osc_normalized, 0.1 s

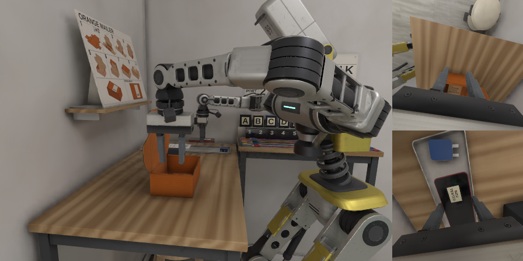R 317 -520 70, 0 0 -100, 24 97 0, 66. L 494 127 162, -2 -8 -100, 97 -26 0, 40. Base. Camera 505 743 349, -12 -98 -18, -99 12 1

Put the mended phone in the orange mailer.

[0.028, 0.110, 0.069, -0.002, -0.004, 0.130, -0.01, 0.000, 0.000, 0.000, 0.000, 0.000, 0.000, 0.27, 0.000, 0.000, 0.000]
